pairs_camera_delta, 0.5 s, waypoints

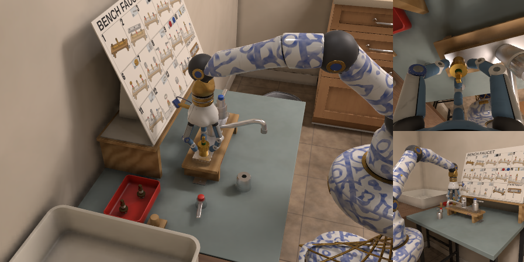R 21 39 1185, 2 80 60, 88 -30 36, 40, tips 0 -28 147, 25 14 146, -25 13 146. Base. Camera 871, -2 -79 -61

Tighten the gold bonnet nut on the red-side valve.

position x=+0 y=+0 z=+0 rotation rx=-1.8 ry=-50.4 rz=-38.1 grip=+2 thumb thumb_x=+0 thumb_y=-1 thumb_z=+0 index index_x=+1 index_y=+1 index_z=+0 middle middle_x=-1 middle_y=+1 middle_z=+0 | base forward=+0 left=+0 turn_left=+0.0
